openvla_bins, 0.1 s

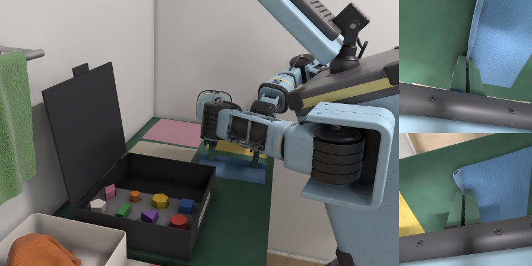R 204 116 1292, -7 91 40, -22 38 -90, 2. L 45 92 1321, -6 92 40, -22 38 -90, 2. Base. Camera 629, 6 -91 -40

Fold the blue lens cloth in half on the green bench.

128 127 129 128 128 128 42 129 127 129 126 128 129 42 128 128 128
